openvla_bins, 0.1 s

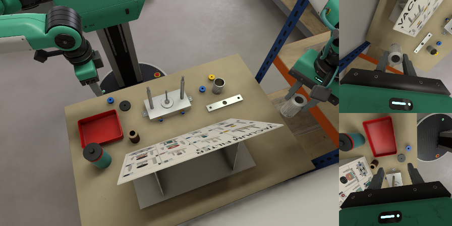R -225 -90 648, 3 46 89, -34 -83 44, 60. L 314 -30 510, 3 46 89, -65 -66 36, 35. Base. Camera 745, -3 -45 -89

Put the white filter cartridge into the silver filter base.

128 128 128 128 128 128 139 114 122 128 127 133 137 3 128 128 128
